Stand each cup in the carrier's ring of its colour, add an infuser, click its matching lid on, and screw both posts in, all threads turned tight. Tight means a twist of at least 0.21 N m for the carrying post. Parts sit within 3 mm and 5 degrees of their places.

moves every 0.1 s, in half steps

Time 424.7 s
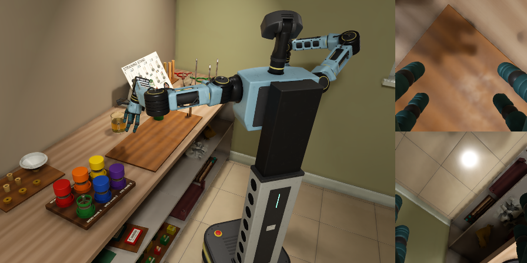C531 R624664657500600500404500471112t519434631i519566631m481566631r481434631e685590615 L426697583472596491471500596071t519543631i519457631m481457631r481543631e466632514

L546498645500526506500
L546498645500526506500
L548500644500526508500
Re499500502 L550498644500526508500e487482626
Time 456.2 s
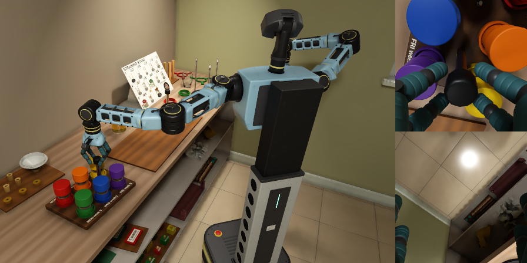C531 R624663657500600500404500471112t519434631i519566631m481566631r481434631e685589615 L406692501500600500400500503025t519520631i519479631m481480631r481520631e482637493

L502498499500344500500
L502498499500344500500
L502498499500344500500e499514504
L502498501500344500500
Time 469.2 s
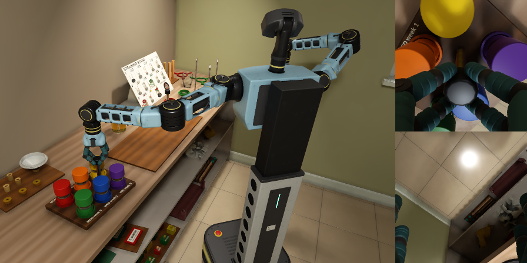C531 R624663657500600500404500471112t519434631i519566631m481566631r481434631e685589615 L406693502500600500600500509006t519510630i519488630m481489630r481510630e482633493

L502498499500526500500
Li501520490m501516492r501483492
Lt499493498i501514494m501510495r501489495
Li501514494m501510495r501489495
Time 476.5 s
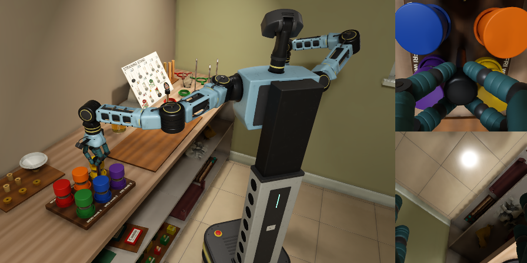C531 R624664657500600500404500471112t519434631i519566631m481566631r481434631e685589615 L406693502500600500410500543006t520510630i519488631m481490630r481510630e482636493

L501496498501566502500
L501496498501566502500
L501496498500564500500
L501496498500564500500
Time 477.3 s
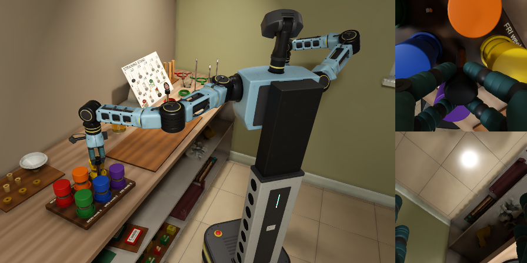C531 R624664657500600500404500471112t519434631i519566631m481566631r481434631e685589615 L406693502500600500460500592006t520510630i519488631m481490630r481510630e482635493

L501496498500564500500
L501496498500564500500t498489495i501521489m501517491r501482491e500498500
L499496498500564500500i501521489m501517492r501482491
L500496500500566500500i501521489m501517492r501482491
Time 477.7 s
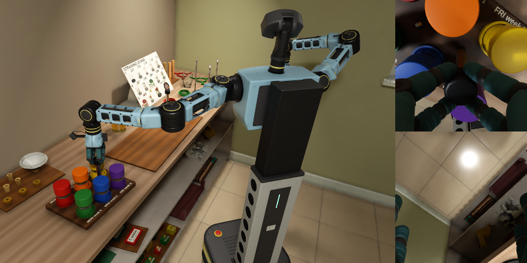C531 R624664657500600500404500471112t519434631i519566631m481566631r481434631e685590615 L406693502500600500498500600006t520510630i519488631m481490630r481510630e482634493

L500496500500566500500i501521489m501517492r501482491
L502496499500566500500i501521489m501517491r501482491e500500500
L502496499500564500500i501521489m501517491r501482491
L502496499500564500500i501521489m502517491r502482491
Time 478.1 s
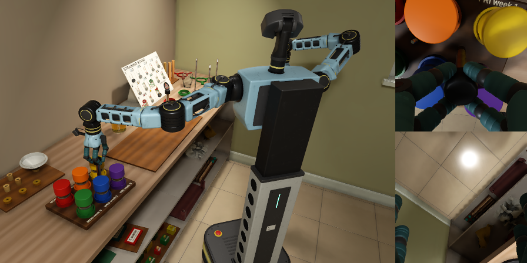C531 R624663657500600500404500471112t519434631i519566631m481566631r481434631e685589615 L406693502500600500533500594006t520510630i519488631m481490630r481510630e482634493

L502496499500564500500i502521489m502517491r502482491
L500496500500566500500i502521489m502517491r502482491
L500496500500566500500i502521489m502517491r502482491e499504502
L500496500500566500500i502521489m502517491r502482491
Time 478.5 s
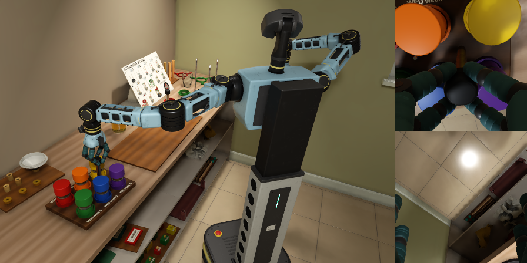C531 R624663657500600500404500471112t519434631i519566631m481566631r481434631e685589615 L406693502500600500563500577006t520510630i519488631m481490630r481510630e482634493

L502496499500566500500i502521489m502517491r502482491
L502496499500564500500i502521489m502517491r502482491
L502496499500564500500i502521489m502517492r502482491
L502496499500564500500i502521489m502517492r502482491
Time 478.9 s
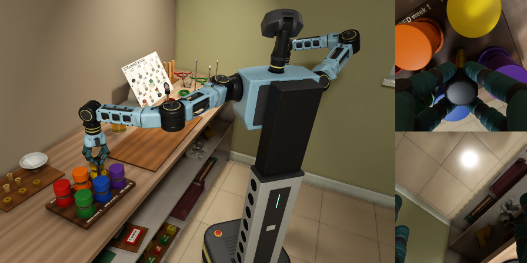C531 R624663657500600500404500471112t519434631i519566631m481566631r481434631e685589615 L406693502500600500586500551006t520510630i519488631m481490630r481510630e482634493

L502496499500566500500i502521489m502517492r502482491
L502496499500566500500i502521489m502517491r502482491e498500501
L502496499500566500500i502521489m502517491r502482491
L502496499500562500500i502521489m502517491r502482491
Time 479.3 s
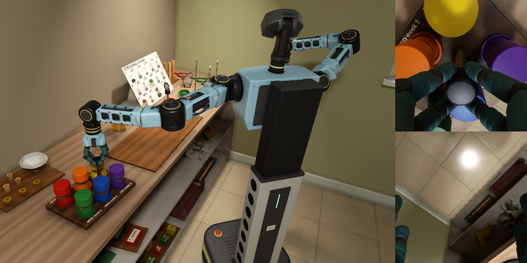C531 R624664657500600500404500471112t519434631i519566631m481566631r481434631e685589615 L406693502500600500598500518006t520510630i519488631m481490630r481510630e482633493

L502496499500546500500i502521489m502517492r502482491
Li502521489m502517492r502482491
Li502521489m502517492r502482491
Li502521489m502517492r502482491
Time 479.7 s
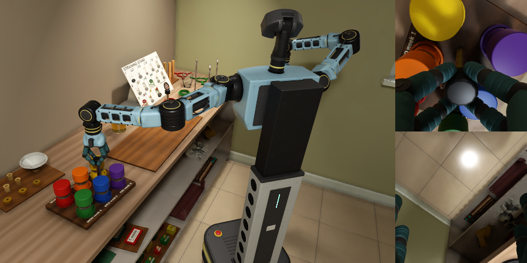C531 R624663657500600500404500471112t519434631i519566631m481566631r481434631e685589615 L406693502500600500600500498006t520510630i519488631m481490630r481510630e482633493

Li502521489m502517492r502482491
Li502521489m502517492r502482491
L502496499500498500500t499492497i502516492m502513494r502486494
L502496501500490500500t499497499i501506498m501504498r501495498
L502496501500474500500t500501500i500499500m500499500r500501500
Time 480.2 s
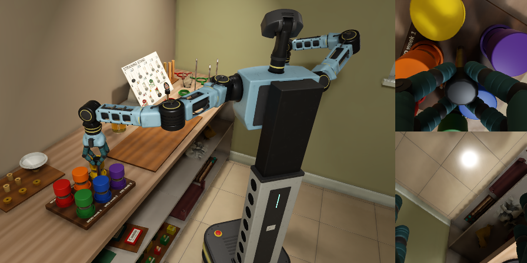C531 R624663657500600500404500471112t519434631i519566631m481566631r481434631e685589615 L406693502500600500600500500008t520511631i519487631m481489630r481511631e482633493

L502496501501436502500t500503500i500497500m500497500r500503500e500508500
L502496501501396502500t500505500i500495500m500495500r500505500
L502496501501366502500t499508500i500492500m500492500r500509500
L502498499500352500500t499508500i500493500m500492500r500509500e501508502
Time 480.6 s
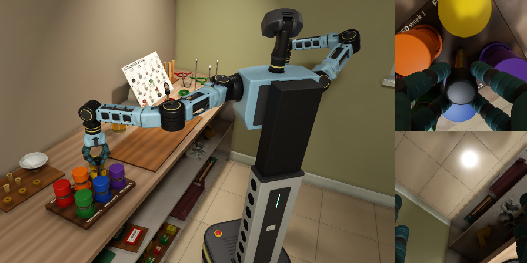C531 R624663657500600500404500471112t519434631i519566631m481566631r481434631e685589615 L406693502500600500586500551021t520518631i519481631m481482631r481518631e482633493

L502498499500348500500t499504500i500497500m500495500
L502498499500346500500m500498500r500502500
L502498499500346500500i500501500r500499500e502508501
L504498499501346502500m500501500
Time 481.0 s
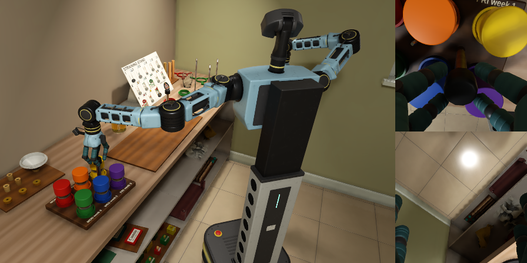C531 R624663657500600500404500471112t519434631i519566631m481566631r481434631e685589615 L406693502500600500531500595026t519521631i519479631m481479631r481521631e482634493

L504498499499346502500
L502498499499346502500e502508499
L502498499500344500500
L502498499500344500500
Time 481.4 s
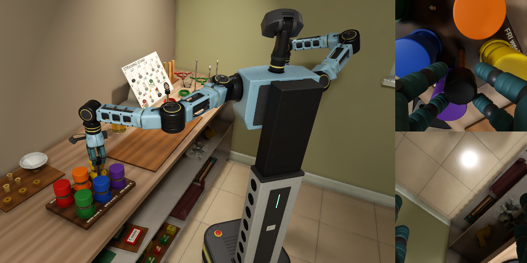C531 R624664657500600500404500471112t519434631i519566631m481566631r481434631e685589615 L406693502500600500442500582025t519520631i519480631m481480631r481520631e482635493

L502498499500344500500e501508502
L502498499500346500500
L502498499501346502500
L504498499500346500500e501510502
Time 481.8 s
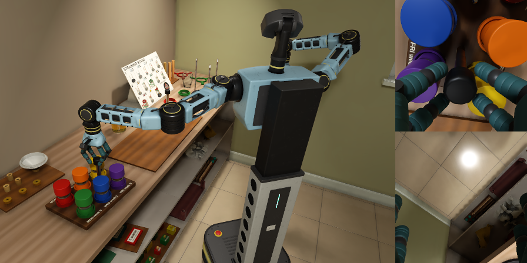C531 R624663657500600500404500471112t519434631i519566631m481566631r481434631e685589615 L406693502500600500401500512025t519520631i519480631m481480631r481520631e482636493

L504498499500344500500
L504498499500344500500
L502500499500344500500e501510502
L502500499500346500500
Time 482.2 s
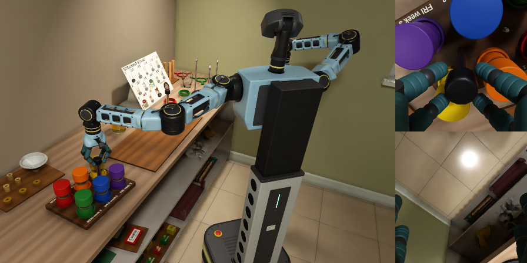C531 R624664657500600500404500471112t519434631i519566631m481566631r481434631e685589615 L406693502500600500424500435025t519520631i519480631m481480631r481520631e482637493

L502498499500346500500e499516504
L502498499498346501500
L502498499498346501500
L502498499499346502500e501512502
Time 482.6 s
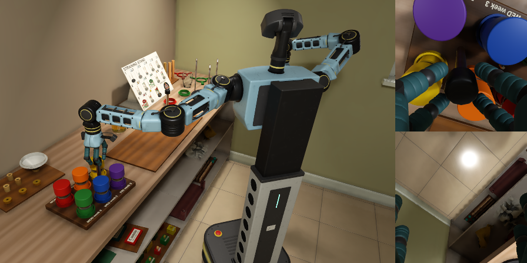C531 R624663657500600500404500471112t519434631i519566631m481566631r481434631e685589615 L406693502500600500487500401025t519520631i519480631m481480631r481520631e482639494

L502498499501344502500
L502498499501344502500e501516504
L502498499501344502500
L502498499500352500500e500518508
